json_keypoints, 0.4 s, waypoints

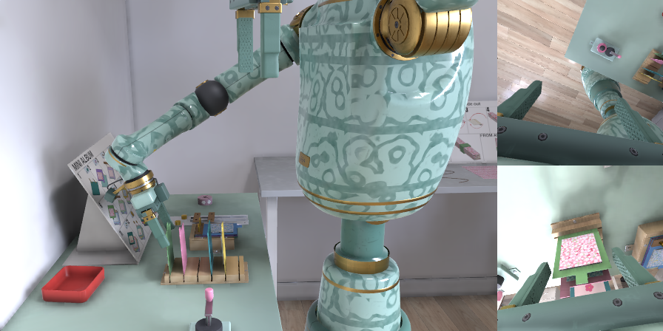R 436 -133 888, -38 8 -92, -20 -98 0, 92. L 333 318 1292, 0 0 -100, 0 -100 0, 110. Base. Camera 495 935 1321, -23 -94 -25, -97 24 -1
{"right": {"points": [481.0, -142.2, 998.7, 446.9, -77.6, 888.1, 424.7, -187.7, 887.7]}, "left": {"points": [332.9, 318.3, 1411.5, 332.9, 253.3, 1291.6, 332.6, 383.3, 1291.5]}, "base": [0.0, 0.0, 0.000]}

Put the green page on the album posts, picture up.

{"right": {"points": [481.2, -142.8, 999.2, 445.3, -87.1, 888.6, 426.7, -179.6, 888.3]}, "left": {"points": [332.9, 318.2, 1411.5, 332.8, 253.1, 1291.6, 332.6, 383.1, 1291.5]}, "base": [0.0, -0.1, 0.000]}
